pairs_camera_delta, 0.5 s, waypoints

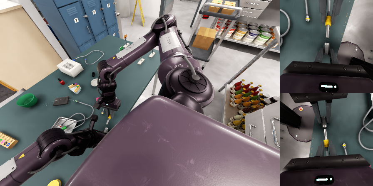R -174 132 598, -10 82 57, -96 -23 16, 15. L -198 224 566, 11 22 97, 96 23 -16, 21. Base. Camera 610, 0 -56 -83

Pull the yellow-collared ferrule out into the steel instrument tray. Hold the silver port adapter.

R: position x=+0 y=-11 z=-12 rotation rx=-0.2 ry=-0.1 rz=-0.2 grip=-15 | L: position x=+0 y=+0 z=+0 rotation rx=-0.4 ry=+0.0 rz=+0.0 grip=+21 | base forward=+0 left=+1 turn_left=+0.0
